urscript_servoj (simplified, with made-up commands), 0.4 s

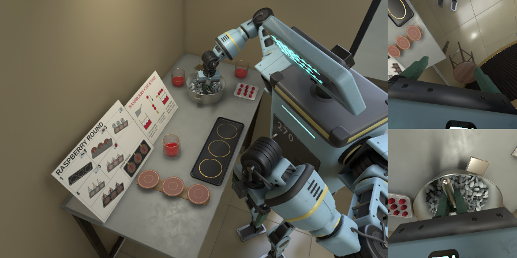R joints 73 124 -95 119 -97 58 -73, 126 -619 941, -4 -10 -99, 95 -32 0, 15. L joints 115 35 -70 95 104 -116 65, 440 180 1249, 0 0 -100, 1 100 0, 110. Torso joints 500. Base. Camera 748 464 1970, -30 -61 -74, -90 44 1
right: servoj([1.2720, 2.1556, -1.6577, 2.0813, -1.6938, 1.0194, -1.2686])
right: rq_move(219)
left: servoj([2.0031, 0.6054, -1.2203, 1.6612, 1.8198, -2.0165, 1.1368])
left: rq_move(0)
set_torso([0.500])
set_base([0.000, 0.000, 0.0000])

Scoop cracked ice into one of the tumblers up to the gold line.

right: servoj([1.1799, 2.1073, -1.5663, 2.2724, -2.0280, 1.2137, -0.8871])
right: rq_move(255)
left: servoj([2.0017, 0.6060, -1.2207, 1.6613, 1.8194, -2.0157, 1.1362])
